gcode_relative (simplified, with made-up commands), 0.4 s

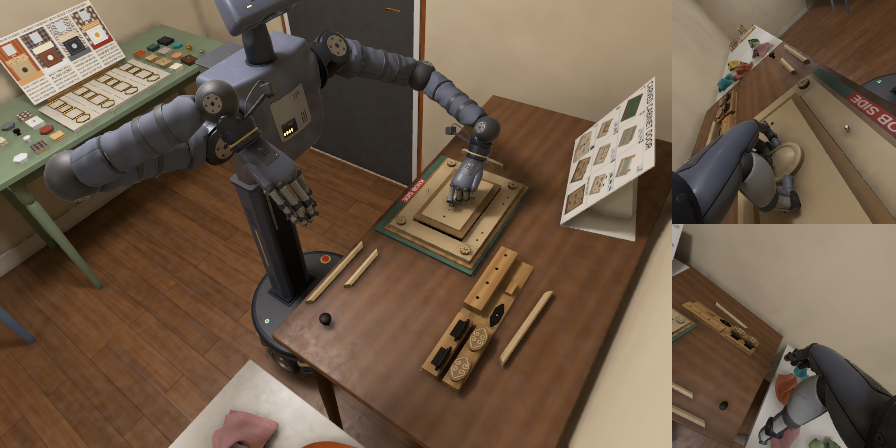R 401 -300 451, 0 0 -100, 100 0 0, 96, tips 15 -12 123, 21 106 124, 4 106 125, -13 107 122, -28 104 102. L 500 249 51, -1 0 -100, -1 100 0, 26, tips 16 -19 107, 16 -76 108, 6 -45 63, -10 -42 56, -22 -42 51. Base. Camera 919 -704 1052, -49 49 -72, 78 61 -11

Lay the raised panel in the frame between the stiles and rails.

T2 G91 G1 X0.2 Y1.8 Z-5.3 A0.6 B-0.3 C-0.5 S10.8
